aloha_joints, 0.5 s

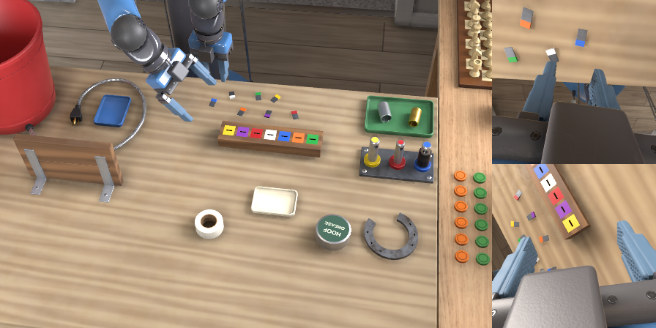R joints -21 18 74 31 -75 -38, 537 82 167, 10 57 -81, 84 -49 -25, 94. L joints -20 -6 98 0 -92 5, 379 106 92, 0 0 -100, -27 -96 0, 40. Torso joints 841. Camera 1647 278 1338, -62 -6 -79, -2 100 -5
[-0.353, -0.100, 1.709, -0.004, -1.613, 0.081, 0.43, -0.372, 0.317, 1.298, 0.545, -1.306, -0.659, 1.00, 0.841]

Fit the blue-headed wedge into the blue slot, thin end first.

[-0.368, -0.096, 1.689, 0.003, -1.594, 0.095, 0.43, -0.338, 0.271, 1.196, 0.779, -1.133, -1.154, 1.00, 0.841]
